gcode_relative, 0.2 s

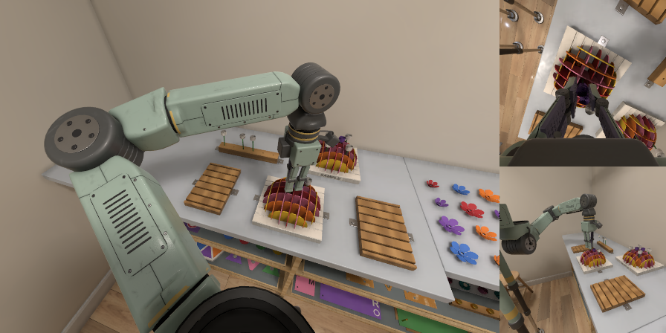R 573 -136 128, 0 0 -100, 100 10 0, 19. Base. Camera 238 -5 515, 72 -4 -70, -6 -100 0

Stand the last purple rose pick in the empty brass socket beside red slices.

G91 G1 X0.0 Y-0.1 Z-7.8 A0.0 B0.0 C0.0 S18.5
